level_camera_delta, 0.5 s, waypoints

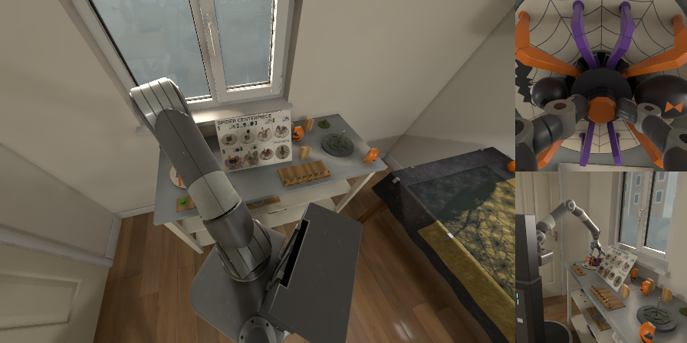R -381 738 638, -1 100 2, -27 -2 96, 25, tips 0 -25 175, 30 126 156, 0 24 177, -30 124 157. Base. Head -63 53. Camera 829, 0 80 60, 100 0 0

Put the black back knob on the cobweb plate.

R500501499500616500485t500523490i500500500m500464483r500501499 B500500500 E500500
